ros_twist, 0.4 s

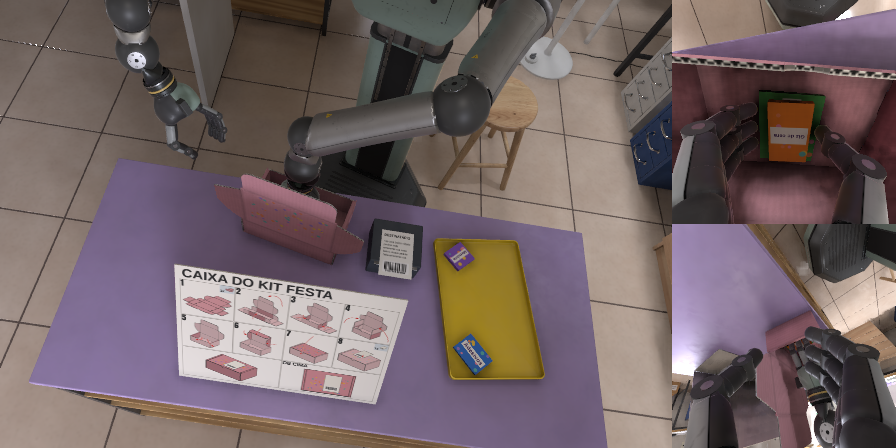R 527 -281 1001, 2 47 -88, -94 30 14, 49, tips 0 -34 145, 23 32 147, 0 32 147, -23 32 147. L 522 -46 849, 1 -2 -100, -8 100 -2, 67, tips 0 46 145, 23 -39 147, 0 -39 147, -23 -38 147. Base. Camera 1018 170 1899, -44 -10 -89, -42 90 10

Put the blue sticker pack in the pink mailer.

right_twist: {linear: {x: 0.000, y: 0.000, z: 0.000}, angular: {x: 0.00, y: 0.00, z: 0.00}}
right_gripper: {position: 0.049}
right_thumb: {thumb_x: 0.000, thumb_y: 0.000, thumb_z: 0.000}
right_index: {index_x: 0.000, index_y: 0.000, index_z: 0.000}
right_middle: {middle_x: 0.000, middle_y: 0.000, middle_z: 0.000}
right_ring: {ring_x: 0.000, ring_y: 0.000, ring_z: 0.000}
left_twist: {linear: {x: -0.001, y: 0.001, z: 0.019}, angular: {x: 0.00, y: 0.00, z: 0.00}}
left_gripper: {position: 0.064}
left_thumb: {thumb_x: 0.000, thumb_y: -0.011, thumb_z: 0.000}
left_index: {index_x: 0.000, index_y: 0.000, index_z: 0.000}
left_middle: {middle_x: 0.000, middle_y: 0.000, middle_z: 0.000}
left_ring: {ring_x: 0.000, ring_y: 0.000, ring_z: 0.000}
cmd_vel: {linear: {x: 0.000, y: 0.000}, angular: {z: 0.000}}
